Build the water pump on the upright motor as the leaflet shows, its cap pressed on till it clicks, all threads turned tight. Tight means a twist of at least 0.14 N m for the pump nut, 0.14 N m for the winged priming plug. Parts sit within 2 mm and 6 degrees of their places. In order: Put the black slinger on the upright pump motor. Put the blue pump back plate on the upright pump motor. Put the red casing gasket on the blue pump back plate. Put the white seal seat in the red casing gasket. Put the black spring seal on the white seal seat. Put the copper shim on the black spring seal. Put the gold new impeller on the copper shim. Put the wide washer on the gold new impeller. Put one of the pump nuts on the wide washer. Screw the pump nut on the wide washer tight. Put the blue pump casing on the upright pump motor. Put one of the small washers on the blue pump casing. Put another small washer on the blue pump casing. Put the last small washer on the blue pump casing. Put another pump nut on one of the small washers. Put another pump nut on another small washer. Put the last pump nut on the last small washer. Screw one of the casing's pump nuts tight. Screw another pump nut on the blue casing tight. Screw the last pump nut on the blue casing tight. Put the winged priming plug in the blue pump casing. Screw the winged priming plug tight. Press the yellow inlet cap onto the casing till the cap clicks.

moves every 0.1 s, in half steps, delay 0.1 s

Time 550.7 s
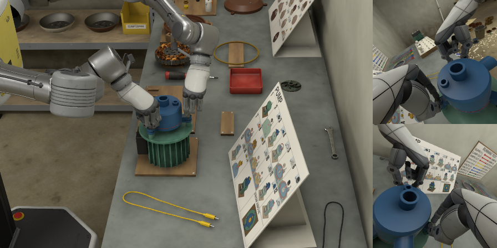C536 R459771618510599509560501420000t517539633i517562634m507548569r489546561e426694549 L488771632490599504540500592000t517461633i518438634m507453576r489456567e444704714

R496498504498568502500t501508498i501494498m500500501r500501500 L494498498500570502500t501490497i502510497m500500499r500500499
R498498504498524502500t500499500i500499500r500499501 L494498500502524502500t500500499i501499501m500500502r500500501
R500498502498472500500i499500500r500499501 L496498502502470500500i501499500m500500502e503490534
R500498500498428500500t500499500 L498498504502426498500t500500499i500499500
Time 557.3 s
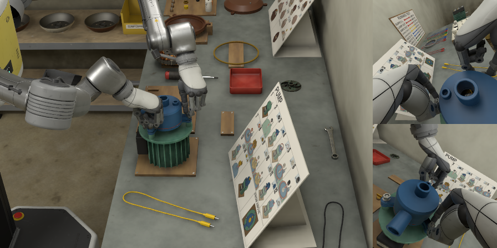C536 R460771618500599512600500496003t516537634i517564636m507547580r489543570e414691532 L488771633489599495454499589000t517461633i518438634m507453577r490456568e440678723

R496498506500554500500t500505499i501494498m500500499e537508543 L500498502500554500500t503467484i505530484m500500497
R496500506500568500500t501511497i502489496m500500496r500500497 L498498502498568502500t504468485i506528486m500500497r500499497
R496500504500582500500t501511497i502488496e553510577 L498498500500584500500t503471487i505527487m500500497
R494498504498596500500t501510497i502490497m500500497r500500497 L498498498500596500500t502473488i504524488m500500497r500499497
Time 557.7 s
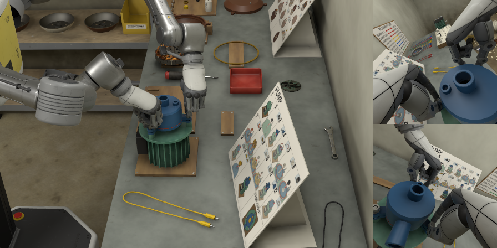C536 R460771618506599512586501449002t516537634i517563635m507548577r489544569e422693542 L488771633489599501500499600000t517461633i517438634m507453572r489455563e443698723

R496498504498602500500t500510497m500500497r500500497 L498498498500602502500t502477490i504522490m500500497r500499497e506562372
R496498504496592500500t501507498i501493498m500500498r500500498 L498498498500594502500t501484494i502515494m500500498r500500498
R496498504496554500500t500502499i500498499m500500501r500500501 L496498498500558502500t500496499i500505499m500500501r500500501
R498498504498508500500t500499500i499500500 L494498500502510502500t500501500i499500500m500500502
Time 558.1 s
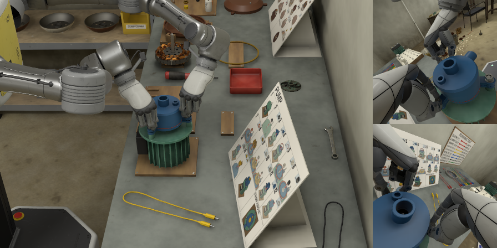C536 R459771618511599506544501410002t516537634i518563635m507548575r489544566e430697556 L488771632490599506556500583000t517461633i518438634m507453569r489454561e444707702

R498498502498456500500i500501500e488488472 L496498502502456500500i499500500e505488556
R500498500498418500500t500499500 L498498506502418498500t500500499i499499499
R498498500500402500500t500499500i500501500e455484419 L496498508500402498500e496452614
R498498498502402500500 L496496506498400500500t500499500i500501499e489436592
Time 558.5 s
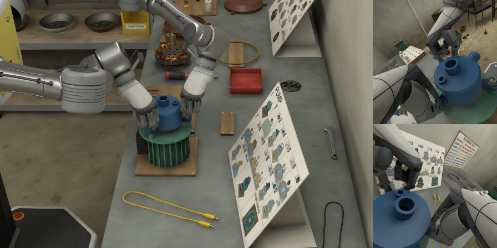C536 R460771619508599508574500432004t516536634i517564636m507548577r489544568e424694546 L488771632489599504522498598003t516463633i517435634m507453571r489454563e444701719

R498498498502414498500t500499500i500500499 L496496504496414500500t499502501i499499501m499500509r500502509
R500498498502428498500 L496498502496430498500t500494499i501506499m499500507r500502507e488414514
R500498500502438500500m500499504r500500503 L496498502498438498500t501484495i502515495m500500502r500501502
R500496498502460500500t500501500 L496496502498460498500t503472489i505526488m500500497r500500497
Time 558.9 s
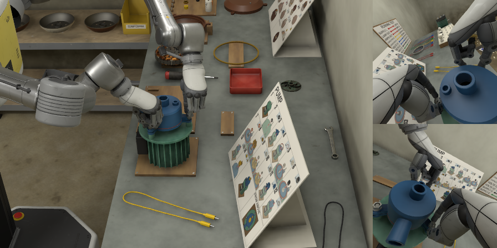C536 R460771619502599511599500484005t516535634i517565635m507548577r489544568e415692533 L488771633488599497464499593002t516463633i517437634m507453578r489456570e441681724

R498498498502486500500t501513496i501488496m500500501r500500501 L494496502498488498500t504468485i506529485
R498500502502520500500t503526490i504476490m500500497r500500497e512502514 L498498500500520498500t503469486m500500497r500500497
R496498504500548500500t504533485i506468484 L498498500500548500500t503470486i505528486m500500497r500500497
R496498504500564500500t503530486i505471485m500500497r500500497 L498496502500564500500t503471487i505525488m500500497
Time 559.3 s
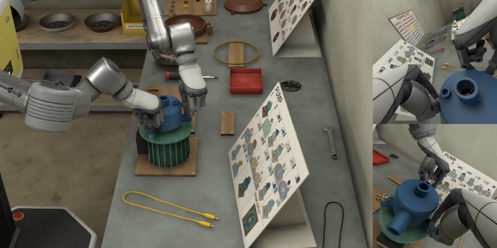C536 R459771618502599512598500480000t517539633i519562634m507547577r489544568e416692534 L488771632489599497468499595000t517462633i518439634m507453574r490456565e442686726

R496498506500576500500t503529487i503472486m500500497r500500497e551510571 L498496500498578502500t502474489i504522490m500500497r500499497
R496498504498590500500t503527488i504475488m500500497r500500497 L496496498500590502500t502477491i503521491m500500497
R496498504498570498500t502524490i503477490m500500497r500501497 L494498498498572502500t501479492i503519492m500500497r500499498
R496498504498534498500t502522491i503480491m500500497r500501497 L494498500498536502500t501481493i503517493m500499497r499499498
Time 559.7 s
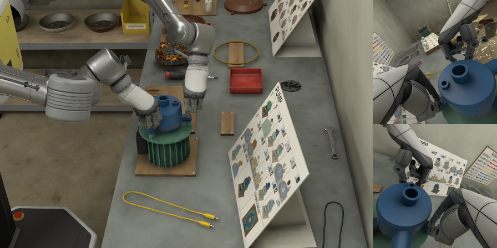C536 R459771618508599510576501435000t517539633i518562634m507547574r489544565e425695547 L488771632489599502518500598000t517461633i517438634m507453570r489455562e444704718

Rt502519493i502483493m500500497r500501497 Lt501483494i503515494
Rt501517494i499484494m500500497 Lt501484495i502514495r500498499
Rt501515495i499486494m500500497r500501498 Lt501484495
R498498504498530502500t501514495i501487495m500501497e517502532 L498496500502530500500t501484494e499508448
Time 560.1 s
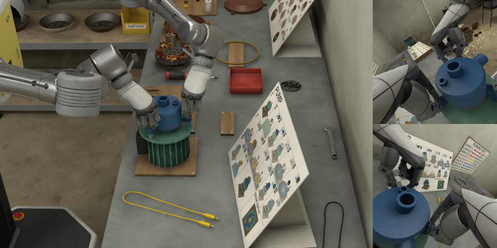C536 R459771618509599509571500429000t517539633i517562635m507547570r489545562e426695548 L488771632488599503526500597001t517462633i517438634m507452568r489453560e444704716

R498498504500568502500t501512496i502488496r500501499 L498498498502568498500t501486495i502513495
R498498504500564500500t501506498i501495498m500500501 L496498498500564500500t500494498i501507498
R498498502498528500500t500501500i500500501r500499501 Lt500501500i500501500
R498498502498476500500t500499500i500501500e494492488 L496498502502476500500i500499500e500492526
